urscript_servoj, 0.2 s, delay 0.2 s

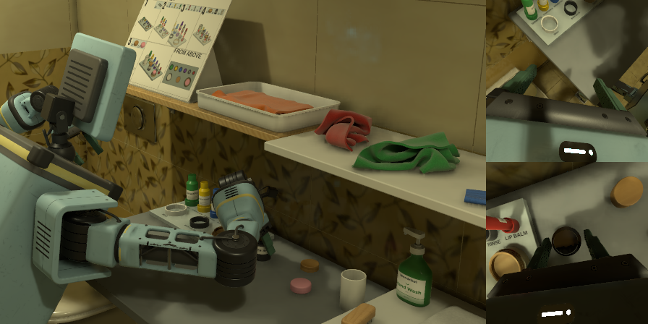R joints 116 53 -74 111 66 -87 58, 588 -266 38, 43 -2 -90, -4 -100 0, 63. L joints 94 83 -15 140 119 -82 8, 354 256 206, 35 -51 -79, -82 -58 0, 110. Torso joints 266. Base. Camera -514 -1551 832, 60 74 -31, 78 -63 0
servoj([2.0309, 0.9201, -1.2939, 1.9353, 1.1523, -1.5168, 1.0151]) # right
rq_move(108) # right
servoj([1.6473, 1.4519, -0.2610, 2.4372, 2.0770, -1.4292, 0.1345]) # left
rq_move(0) # left
set_torso([0.266])
set_base([0.000, 0.000, 0.0000])

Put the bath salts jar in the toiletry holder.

servoj([2.0256, 0.9228, -1.2923, 1.9357, 1.1473, -1.5050, 1.0160]) # right
rq_move(122) # right
